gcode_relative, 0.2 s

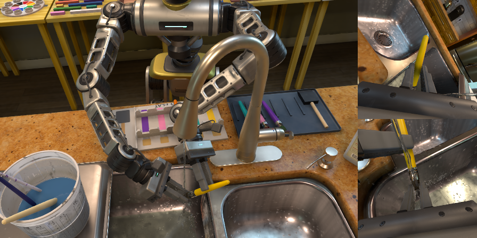R 614 53 883, 15 79 -60, 99 -16 3, 12. L 615 116 945, 82 35 -44, 56 -60 56, 15. Base. Camera 1045 102 1626, -70 -8 -71, -8 100 -4

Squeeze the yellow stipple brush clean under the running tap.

T1 G91 G1 X0.1 Y-0.2 Z0.3 A0.0 B0.0 C0.0 S0.0
T2 G91 G1 X0.0 Y0.0 Z0.0 A0.0 B0.0 C0.0 S0.5
